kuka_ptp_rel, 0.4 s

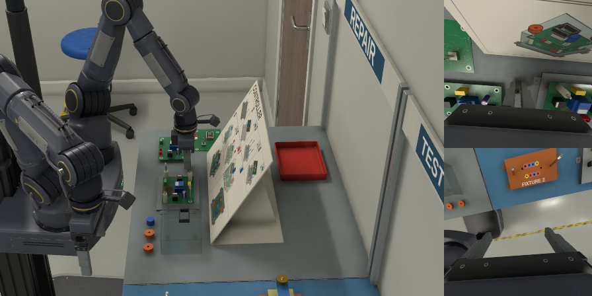R joints 30 -8 -13 96 -17 78 -41, 251 -497 1066, 0 0 -100, 0 -100 0, 110. L joints -42 33 -29 120 -6 36 27, 372 115 868, 1 -1 -100, 11 -99 1, 10. Torso joints 481. Base. Camera 596 -1493 2002, -6 83 -55, 100 7 0

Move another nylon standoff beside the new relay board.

L: PTP_REL {A1 -0.33, A2 -0.43, A3 -0.12, A4 -0.16, A5 -0.10, A6 0.63, A7 0.16}
L: GRIP(22.1)
